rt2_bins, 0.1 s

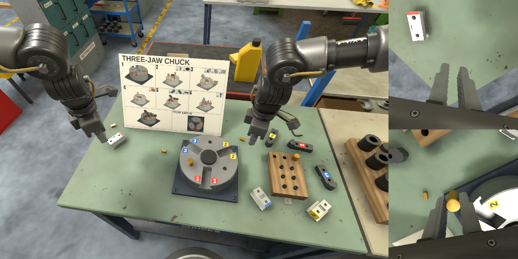R 499 -201 132, 0 -1 -100, -92 40 0, 19. L 480 285 171, 0 0 -100, -85 -52 0, 14. Base. Camera 126 -1 652, 62 0 -78, -1 -100 0

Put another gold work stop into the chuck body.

0 131 146 129 129 128 137 255 128 128 128 128 128 128 223 128 128 128
